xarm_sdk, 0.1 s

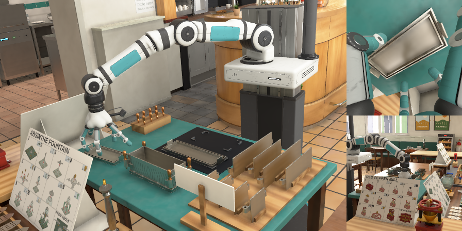R 708 -344 893, 0 0 -100, 100 4 0, 105, tips 0 -60 147, 113 -37 129, 36 49 146, -36 49 147, -113 -36 129. Base. Camera 1497 718 1497, -71 -61 -37, -62 78 -9
arm.set_servo_cartesian([708.1, -343.6, 893.3, -179.9, 0.1, 92.0])
arm.set_gripper_position(564)
arm.move_thumb(0.0, -60.0, 146.8)
arm.move_index(112.9, -36.6, 129.1)
arm.move_middle(35.7, 49.3, 146.5)
arm.move_ring(-35.5, 48.9, 146.7)
arm.move_little(-112.7, -36.3, 129.2)
base.move(0.0, 0.0, 0.0)

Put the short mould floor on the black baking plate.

arm.set_servo_cartesian([707.9, -343.7, 873.7, -179.9, 0.1, 92.0])
arm.move_thumb(0.0, -60.1, 147.1)
arm.move_index(112.3, -36.6, 129.1)
arm.move_middle(35.5, 49.0, 146.5)
arm.move_ring(-35.7, 49.4, 146.8)
arm.move_little(-112.7, -36.3, 129.1)
